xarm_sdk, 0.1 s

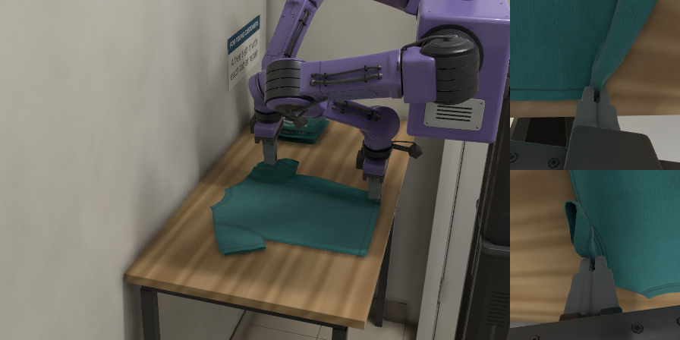R 456 -119 80, -2 -19 -98, 8 98 -19, 4. L 186 -72 39, -2 -24 -97, -8 -97 24, 5. Base. Camera 144 1452 842, 20 -87 -45, -97 -22 1
right.set_servo_cartesian([455.8, -118.8, 79.8, -169.2, -0.2, 175.6])
right.set_gripper_position(34)
left.set_servo_cartesian([185.5, -72.5, 39.1, 166.1, 0.0, -4.5])
left.set_gripper_position(42)
base.move(0.0, 0.0, 0.0)

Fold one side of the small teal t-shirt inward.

right.set_servo_cartesian([458.0, -75.2, 85.5, -165.9, 0.1, 175.6])
right.set_gripper_position(49)
left.set_servo_cartesian([185.9, -61.2, 42.8, 161.4, 0.0, -4.5])
left.set_gripper_position(55)
base.move(-0.1, 0.0, 0.0)
